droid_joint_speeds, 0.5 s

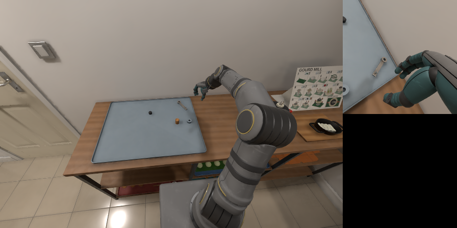R joints 40 23 31 86 13 44 -43, 569 -65 202, 1 -1 -100, 93 37 0, 41, tips 13 13 104, 20 66 105, 5 66 105. Torso joints 490. Base. Head -6 47. Camera 19 153 662, 68 -7 -73, -10 -99 0

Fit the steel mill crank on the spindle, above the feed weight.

[-0.01, 0.00, 0.00, 0.00, 0.00, 0.00, 0.01, 0.49, 0.000, 0.000, 0.000, 0.000, 0.000, 0.000, 0.000, 0.000, 0.000, 0.000, 0.000, 0.025, 0.000, 0.00, 0.00]
